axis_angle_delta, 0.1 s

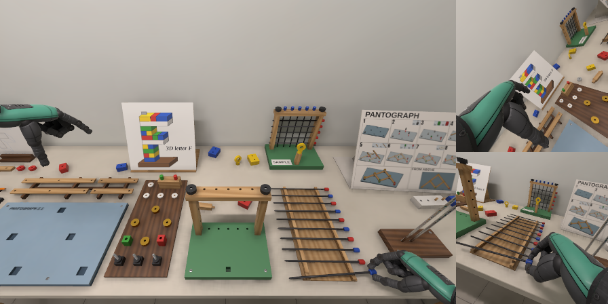R 301 -377 805, 20 49 -85, 97 -1 22, 0, tips 15 36 124, 16 59 125, 7 44 67, -10 40 59, -21 40 54. L 501 400 1062, 13 -6 -99, -89 44 -15, 72, tips 15 12 123, 15 -106 123, 6 -44 74, -10 -40 66, -21 -39 59. Base. Head 0 35. Camera 122 0 1355, 77 0 -64, 0 -100 0

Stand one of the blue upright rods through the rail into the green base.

right position: 0.0 0.0 0.9; rotation: 0.98 -0.11 0.13 0.1; gripper: 0.0; thumb: 0.2 0.6 -0.1; index: 0.0 -0.6 -0.1; middle: 0.0 0.0 -0.2; ring: 0.0 0.1 -0.2; little: 0.0 0.1 -0.1
left gripper: 7.2; thumb: 0.0 0.0 0.0; middle: 0.0 0.0 0.0; ring: 0.0 0.0 0.0; little: 0.0 0.0 0.0
base: 0.0 0.0 0.0
